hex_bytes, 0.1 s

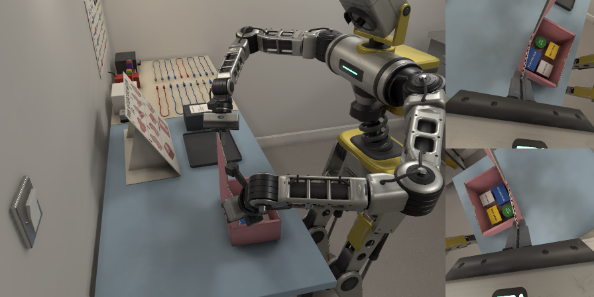R -27 635 1012, -6 79 -61, -99 1 11, 2. L 18 636 716, -24 79 56, 91 -1 41, 2. Base. Camera 789, -2 52 85, 100 3 0

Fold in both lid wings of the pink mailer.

8007B57FE7447E88EEFFF7FA8397FB8C6803713FFF800800800
